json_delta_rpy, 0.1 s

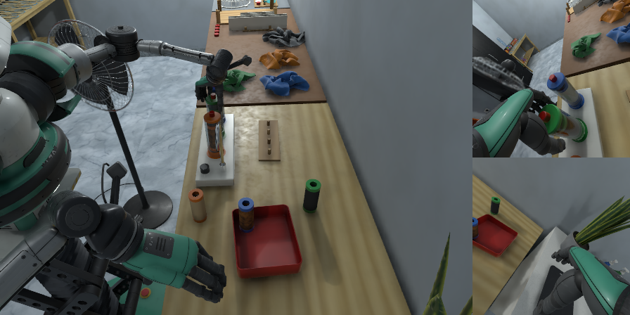R 421 -251 304, 0 0 -100, 100 0 0, 96, tips 15 -12 123, 21 106 124, 4 106 125, -13 107 122, -28 104 102. L 425 478 187, -1 0 -100, 51 -86 0, 70, tips 15 -4 124, 21 -90 126, 4 -89 126, -13 -87 122, -27 -88 109. Base. Camera 532 -521 806, -3 75 -66, 100 0 -4

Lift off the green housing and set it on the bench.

{"left": {"position": {"x": 0.4, "y": -0.2, "z": -0.1}, "rotation": {"roll": 0.0, "pitch": 0.0, "yaw": -10.7}, "grip": 0.72}}
